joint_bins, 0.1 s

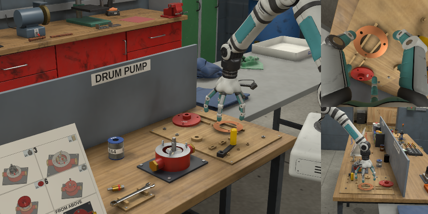R joints 36 32 103 1 40 -90, 510 -325 933, 7 -3 -100, 60 80 1, 138, tips 0 -77 146, 73 -24 147, 46 62 146, -45 62 147, -73 -23 146. Torso joints 701. Base. Camera -1 1384 1613, 40 -85 -35, -91 -42 -1

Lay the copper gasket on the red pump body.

129 133 123 127 133 128 222 128 128 128 128 128 128 128 128 128 128 128 128 128 128 128 128 128 128 128
